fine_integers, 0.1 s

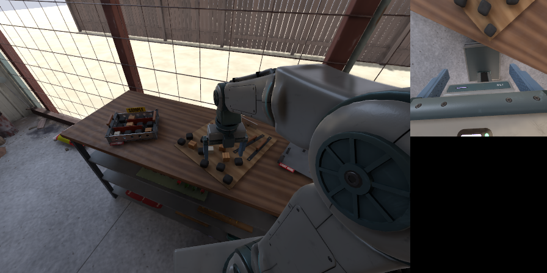R 380 25 1128, 0 0 -100, 0 -100 0, 110. Base. Camera 6 139 1565, 73 -10 -68, -13 -99 0
38024,2467,112775,31415,-3,2,11000,0,0,0

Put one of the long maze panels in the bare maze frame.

38057,2457,112759,31416,-2,0,11000,2034,-113,-1213
